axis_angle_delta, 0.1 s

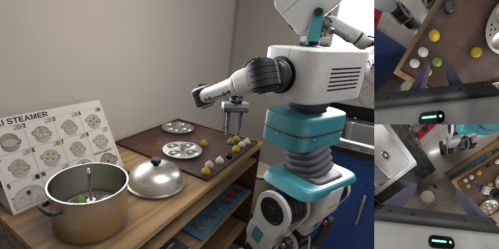R 300 -350 396, 0 0 -100, 34 94 0, 128. L 445 -26 68, 0 0 -100, 38 92 0, 46. Base. Camera -519 868 558, 80 -51 -33, -52 -85 5

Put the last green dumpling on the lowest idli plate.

right position: 0.0 0.0 0.0
left position: 0.0 0.1 -0.6; rotation: -0.98 -0.01 0.22 0.2
base: 0.0 0.0 0.0
